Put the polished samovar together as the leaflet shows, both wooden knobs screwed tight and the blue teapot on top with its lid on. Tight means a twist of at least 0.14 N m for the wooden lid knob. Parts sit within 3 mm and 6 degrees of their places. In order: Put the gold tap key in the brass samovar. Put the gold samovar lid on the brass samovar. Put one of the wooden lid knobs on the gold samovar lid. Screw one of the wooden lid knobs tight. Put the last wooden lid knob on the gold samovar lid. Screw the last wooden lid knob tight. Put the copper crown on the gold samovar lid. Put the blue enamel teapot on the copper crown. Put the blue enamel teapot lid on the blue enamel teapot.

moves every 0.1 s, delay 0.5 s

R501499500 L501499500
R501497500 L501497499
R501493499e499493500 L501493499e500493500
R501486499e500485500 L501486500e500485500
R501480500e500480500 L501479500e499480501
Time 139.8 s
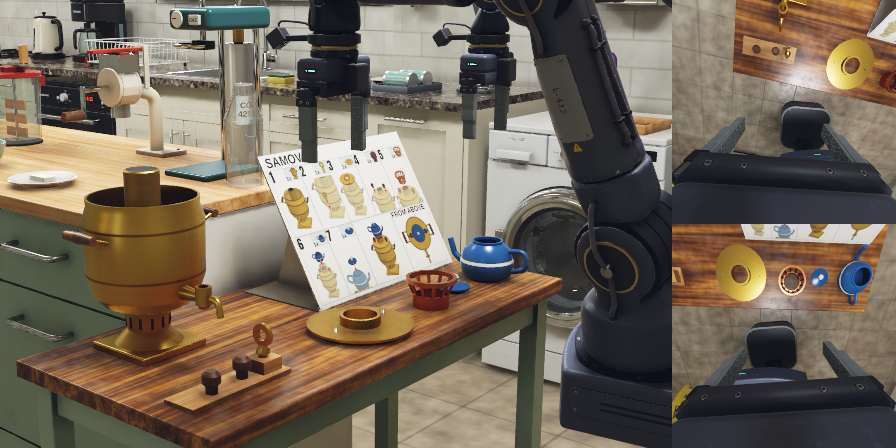C514 R561564663500600500554500584110e639500656 L500560586500600500554500584110e557501532

R501475500e500479500 L501475500e499479501
R501473499e500479500 L501473500e500479501
R501476499e500479500 L501476499e500479500
R501479500e499479500 L501479499e500479500
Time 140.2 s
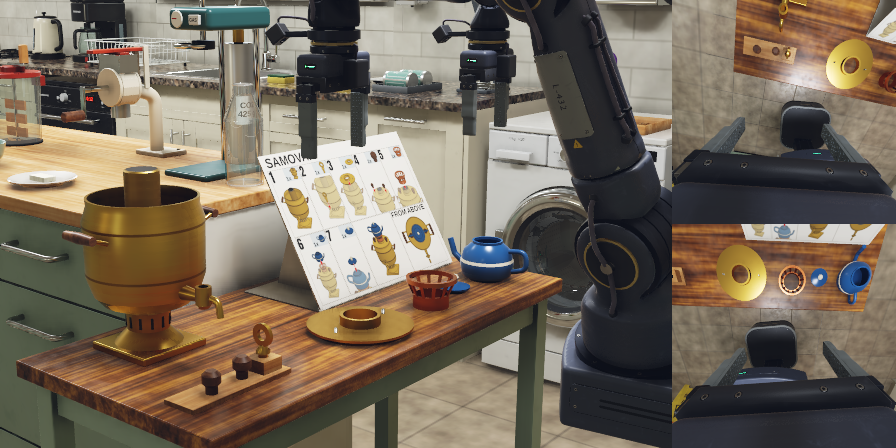C514 R561561663500600500554500584110e639499656 L500558586500600500554500584110e557500532

R501479500e499480500 L501479499e499480500
R501479499e499480501 L501479500e499480501
R501479499e499480501 L501479500e500480501
R501479500e499480500 L501479500e500480501
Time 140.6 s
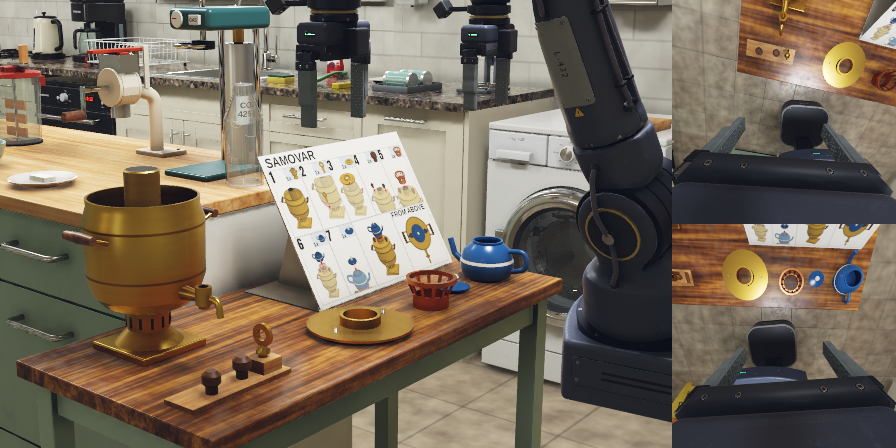C514 R561551663500600500554500584110e639490656 L500547586500600500554500584110e557491533

R501480500e499480500 L501480499e499480500
R501479499e499479500 L501480499e499479500
R501480499e499479500 L501480499e500479500
R501482500e499479501 L501481500e500479500
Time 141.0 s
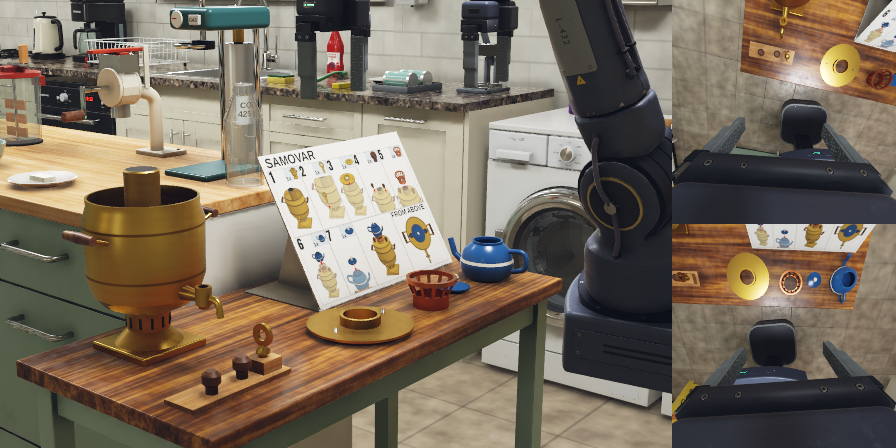C514 R561542663500600500554500584110e639481656 L500538586500600500554500584110e557482533

R501488500e499482501 L501487500e499482500
R501495500
hold
hold
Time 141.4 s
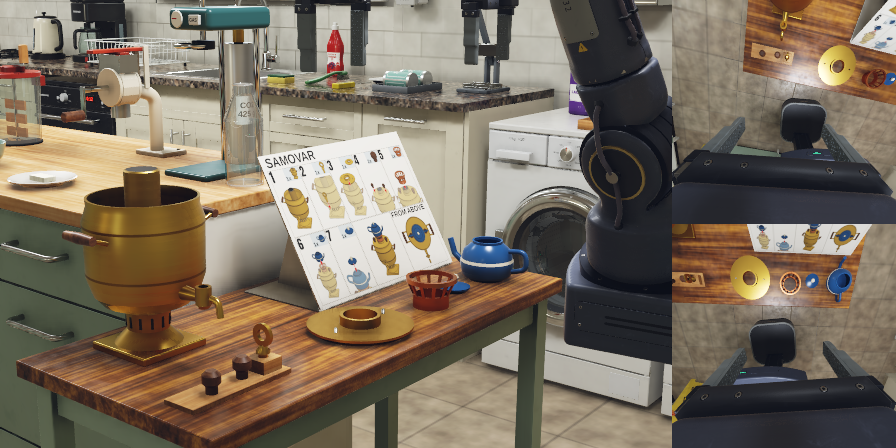C514 R561533663500600500554500584110e639472656 L500529586500600500554500584110e557473533

hold
hold
hold
B504504503
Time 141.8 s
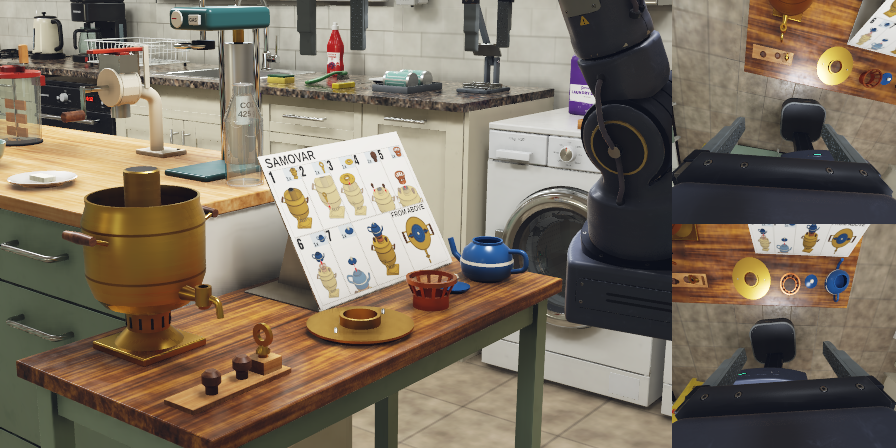C514 R561529663500600500554500584110e639465656 L499525586500600500554500584110e557466533

B510512508
B518521514
L498500497 B525529520
B530535525
B534541529
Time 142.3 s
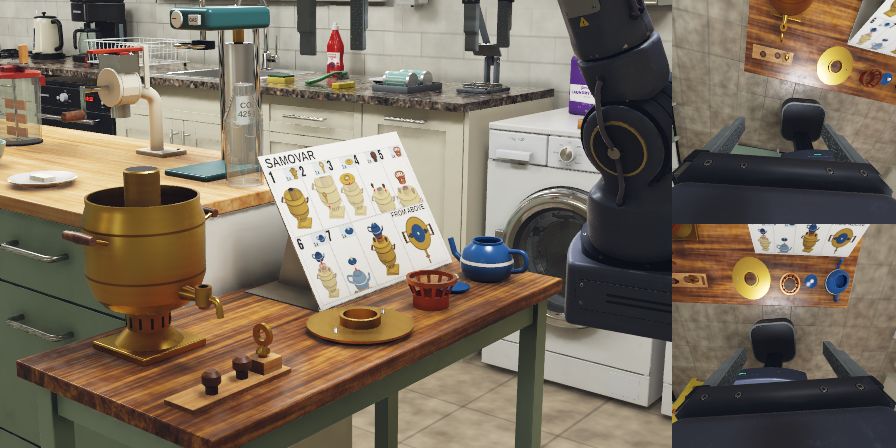C514 R561529663500600500554500584110e639465656 L499525586500600500554500584110e557466533

B539547532
B541549534
B542550535
B543551536
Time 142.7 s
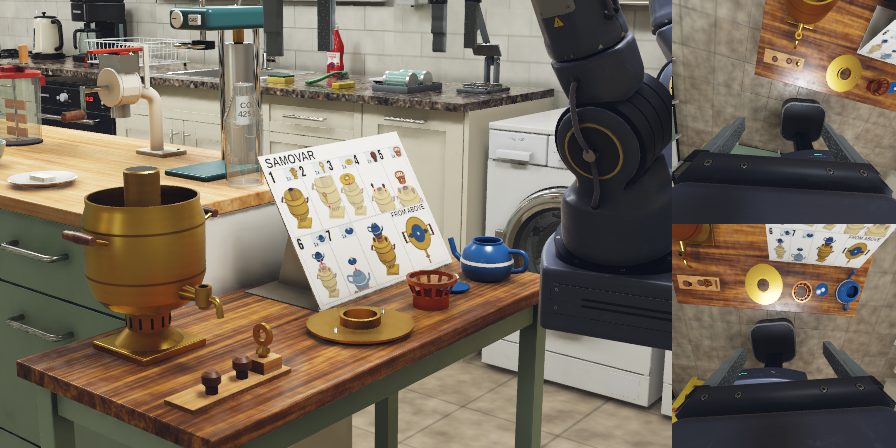C514 R544529656500600500550500587110e625465653 L486525576500600500550500587110e548466526

R501499498 B541548534
B538545531
B534541528
B529535525
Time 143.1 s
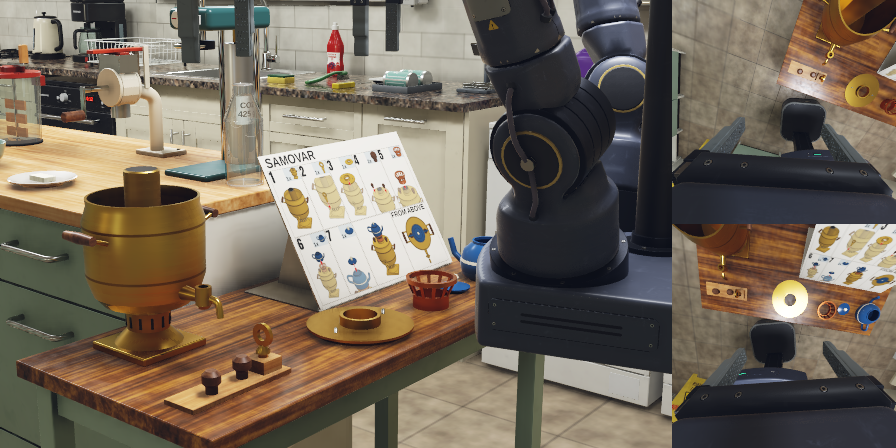C514 R512529639500600500541500591110e594465645 L462525553500600500541500591110e529466511

B523527520
B517519513
B510511507
hold
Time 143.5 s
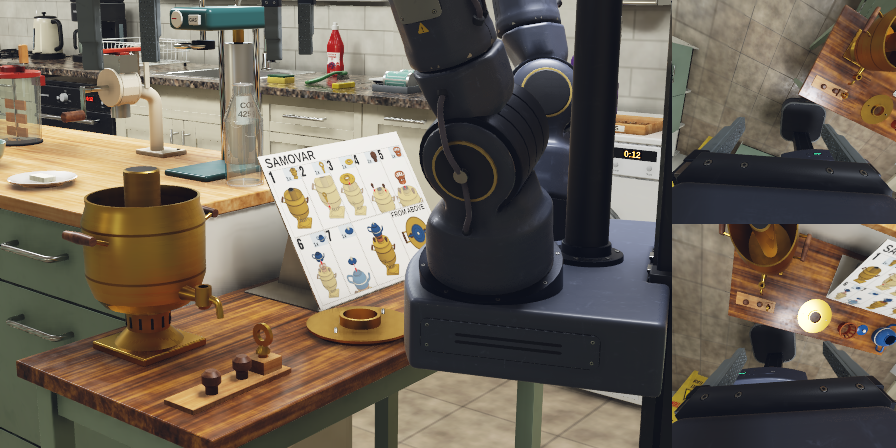C514 R480529618501600500532500595110e561465632 L439525528500600500532500595110e510466492

hold
hold
hold
hold
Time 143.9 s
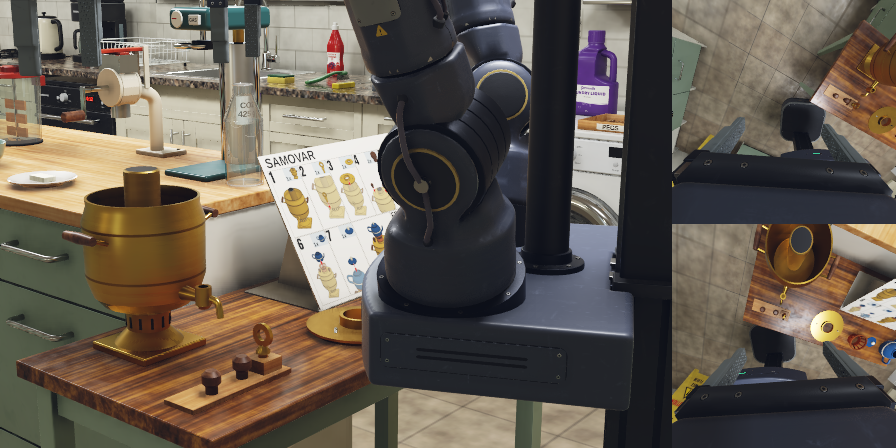C514 R465529605501600500527500596110e543465623 L429525514500600500527500596110e500466480

hold
hold
R504513499500505501460
R507529498500512501460
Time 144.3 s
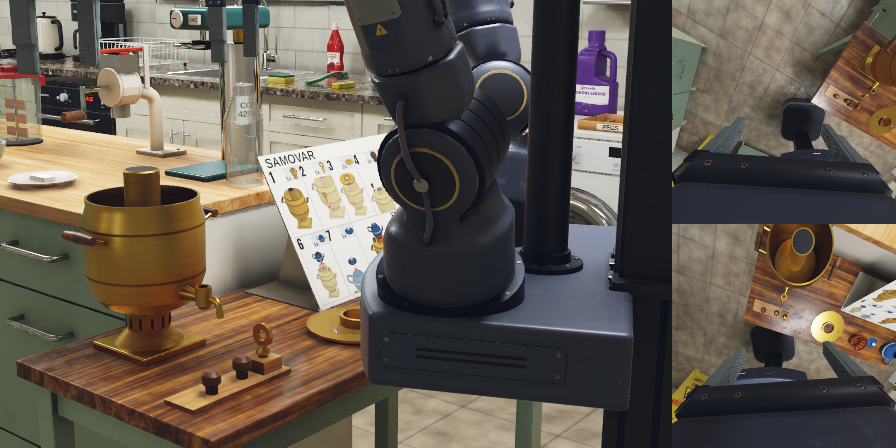C514 R465529606500600500527500596110e541465622 L429525514500600500527500596110e499466480

R510544497501521502460
R512553497501529502500
R512559497502537503460
R511559498503541503463
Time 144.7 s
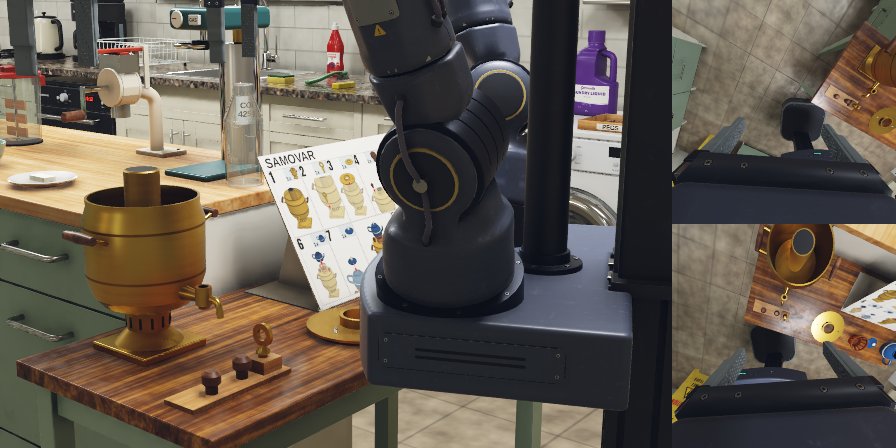C514 R465530605500600500527500596110e541465622 L428525514500600500527500596110e499466480

R510561498503544503500
R507559499503545503500
R504559500504546502500
R502558500504545501500
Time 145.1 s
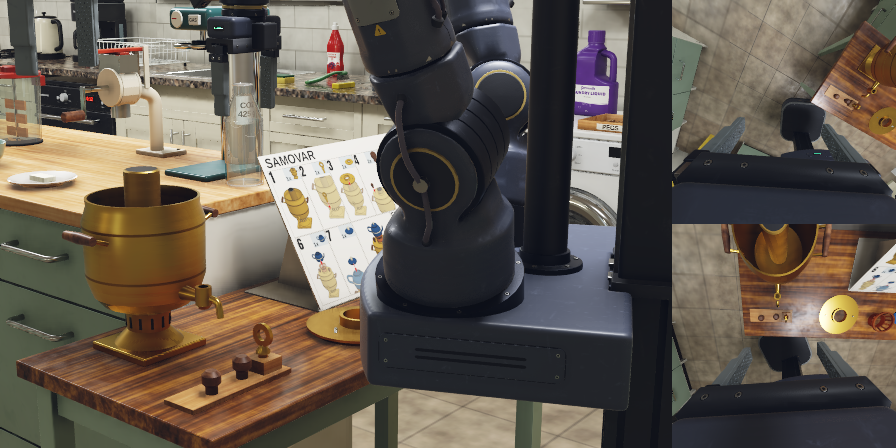C514 R469550604498600502559499580086e541465622 L428525514500600500527500596110e499466480

R502561500504545501500
R503561501504543500500
R503558501503537500500
R502554500502531500500
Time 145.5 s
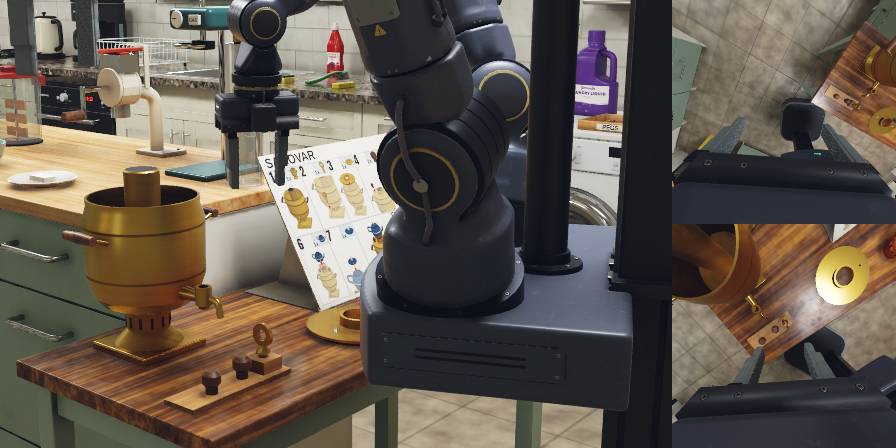C514 R472577604498600509596499527057e531466619 L428525514500600500527500596110e499466480

R501544500502522500500
R501533500501514500500
R501517500500507500500
R502505500
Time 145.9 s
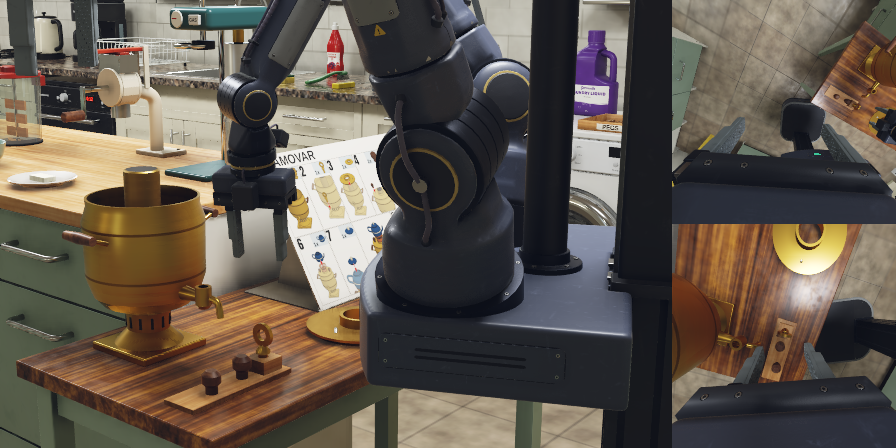C514 R473603604506599514593499463057e508475608 L428525514500600500527500596110e499466480

hold
hold
hold
hold
